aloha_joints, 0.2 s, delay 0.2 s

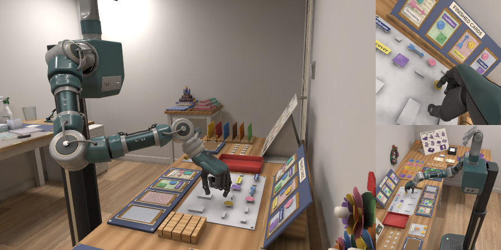R joints 23 32 -35 97 16 -68 39, 571 -164 36, 0 0 -100, 100 -5 0, 25, tips 15 19 125, 15 75 126, 7 44 74, -10 40 66, -21 39 59. Torso joints 777. Base. Camera 740 -919 420, -31 93 -21, 95 31 -4
[0.402, 0.557, -0.607, 1.690, 0.284, -1.192, 0.685, 0.26, 0.015, 0.019, 0.125, 0.015, 0.075, 0.126, 0.007, 0.044, 0.074, -0.010, 0.040, 0.066, -0.021, 0.039, 0.059, 0.777, 0.000, 0.000, 0.000]

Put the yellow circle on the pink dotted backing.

[0.472, 0.525, -0.602, 1.550, 0.303, -1.108, 0.628, 0.26, 0.015, 0.019, 0.125, 0.015, 0.074, 0.126, 0.007, 0.044, 0.075, -0.010, 0.040, 0.066, -0.021, 0.039, 0.059, 0.777, 0.000, 0.000, 0.000]
